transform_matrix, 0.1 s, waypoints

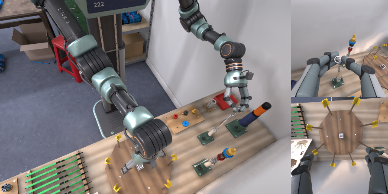R 611 -110 1038, 0 0 -100, 0 100 0, 126, tips 0 -75 146, 12 74 147, -12 74 147. L 603 306 1109, 82 -30 -50, -35 -94 -1, 6, tips 0 12 144, 12 -9 146, -12 -13 147. Base. Camera 709 -212 1633, -47 32 -82, 44 89 9
right matrix: -1.000 0.001 -0.003 0.611 0.001 1.000 -0.001 -0.110 0.003 -0.001 -1.000 1.038; gripper: 0.126; thumb: 0.000 -0.075 0.146; index: 0.012 0.074 0.147; middle: -0.012 0.074 0.147
left matrix: 0.463 -0.346 0.816 0.603 -0.176 -0.938 -0.298 0.306 0.868 -0.006 -0.496 1.109; gripper: 0.006; thumb: 0.000 0.012 0.144; index: 0.012 -0.009 0.146; middle: -0.012 -0.013 0.147
base: 0.000 0.000 0.000

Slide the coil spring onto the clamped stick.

right matrix: -1.000 0.001 -0.002 0.611 0.001 1.000 0.000 -0.109 0.002 0.000 -1.000 1.038
left matrix: 0.462 -0.339 0.819 0.603 -0.170 -0.941 -0.294 0.306 0.871 -0.003 -0.492 1.108; gripper: 0.000; thumb: 0.000 0.007 0.143; index: 0.012 -0.008 0.145; middle: -0.012 -0.002 0.143
